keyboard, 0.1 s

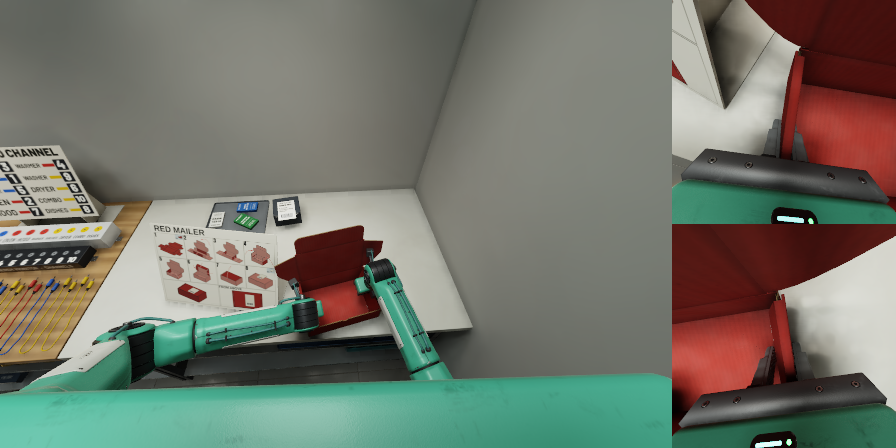R 114 826 392, -7 98 20, 96 1 29, 26. L -108 829 320, -12 91 40, 97 2 25, 10. Base. Head -2 49. Camera 852, 0 76 65, 100 0 0

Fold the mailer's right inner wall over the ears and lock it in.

R> d1 r2 w3 i4 x10 L> x1
